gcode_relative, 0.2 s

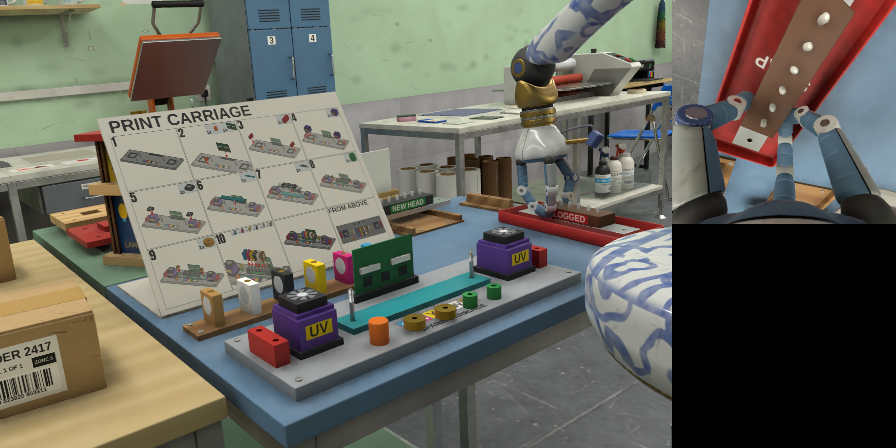R 523 -245 17, -13 2 -99, 12 99 0, 22, tips 0 -45 146, 4 4 146, -5 4 145. Base. Camera -181 703 304, 80 -55 -24, -59 -81 -8

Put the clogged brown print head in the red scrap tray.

G91 G1 X0.2 Y-0.1 Z-4.6 A0.0 B0.0 C0.0 S38.0
